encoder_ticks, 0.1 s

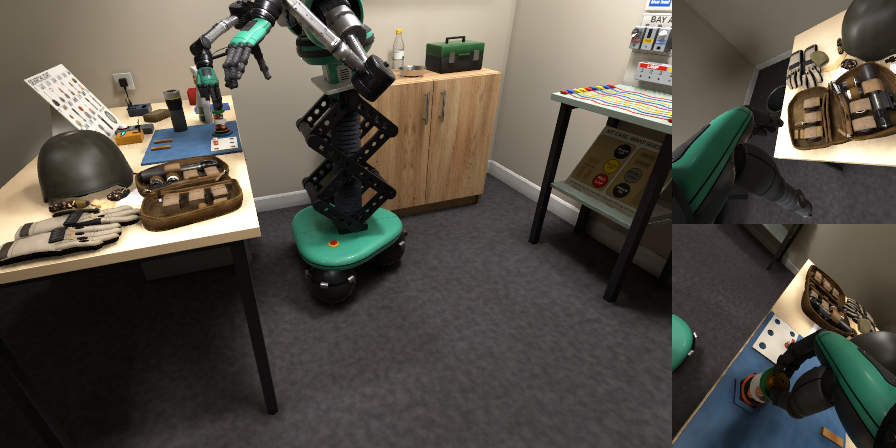R joints 100 38 -106 98 117 -46 -47, 458 -12 867, 0 0 -100, -7 100 0, 17, tips 15 30 124, 24 61 126, 7 64 125, -10 43 56, -22 42 50. L joints -13 54 57 133 54 -105 33, 346 478 1032, 0 1 -100, -85 -53 -1, 96, tips 15 12 123, 21 -106 124, 4 -106 125, -12 -107 122, -28 -104 102. Torso joints 230. Base. Camera 388 1541 1207, -19 -84 -51, -97 25 -5
3188,2477,838,3169,3380,1526,1508,17,15,30,124,24,61,126,7,64,125,-10,43,56,-22,42,50,1905,2664,2694,3566,2664,848,2428,96,15,12,123,21,-106,124,4,-106,125,-12,-107,122,-28,-104,102,230,0,0,2048

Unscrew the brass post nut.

3127,2407,917,3036,3459,1325,1213,2,16,52,116,22,49,122,6,53,121,-11,44,55,-21,41,51,1905,2664,2694,3567,2663,848,2428,96,15,12,123,21,-106,124,4,-106,125,-12,-107,122,-28,-104,102,230,0,0,2048
